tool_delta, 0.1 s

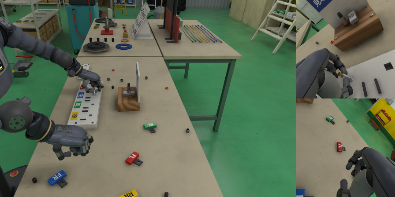R -195 495 472, 5 100 2, 87 -6 48, 14, tips 17 27 107, 18 67 108, 6 44 74, -10 40 67, -21 39 60. L -254 586 991, 7 100 3, -95 8 -32, 0, tips 18 -34 106, 19 -54 108, 7 -45 62, -10 -43 56, -22 -41 51. Base. Camera 621, 2 52 85, 100 -3 0

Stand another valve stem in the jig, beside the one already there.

R500500500500500500501t500500500i500500500m500500500r500500500l500500500 L500500500500500500501t500502500i500498500m500500500r500501501l500500500 B500500500
